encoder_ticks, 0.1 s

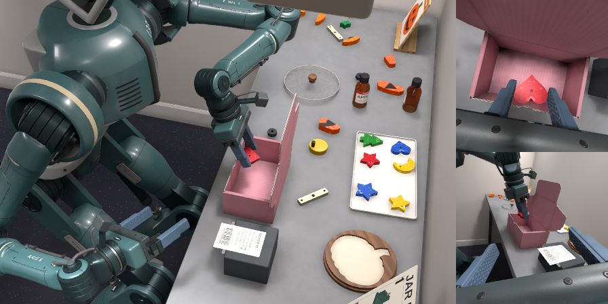R joints -31 25 38 129 -58 80 -95, 281 -243 164, 38 92 -7, 84 -32 43, 110. L joints 82 22 -90 128 -121 100 108, 363 41 111, 41 3 -91, 8 -100 0, 49. Torso joints 261. Base. Camera 662 -921 1127, -24 66 -71, 94 35 1
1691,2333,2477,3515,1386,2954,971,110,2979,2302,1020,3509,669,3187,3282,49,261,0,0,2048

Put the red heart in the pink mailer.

1692,2333,2477,3515,1386,2954,972,110,2953,2304,989,3487,623,3158,3271,41,261,0,0,2048
